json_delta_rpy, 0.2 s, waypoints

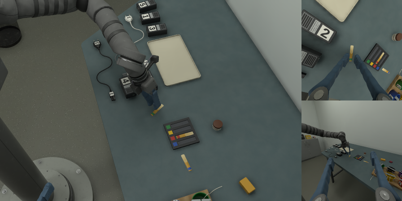R 413 -258 267, 43 90 -7, 89 -42 17, 124. L 587 201 47, 31 -3 -95, 75 -60 26, 16. Camera 646 -488 1113, -6 55 -83, 99 11 0

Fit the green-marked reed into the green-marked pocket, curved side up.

{"right": {"position": {"x": 0.1, "y": 0.0, "z": 0.0}}, "left": {"position": {"x": -2.3, "y": 1.6, "z": -5.5}, "rotation": {"roll": -0.2, "pitch": 0.1, "yaw": 0.6}}}
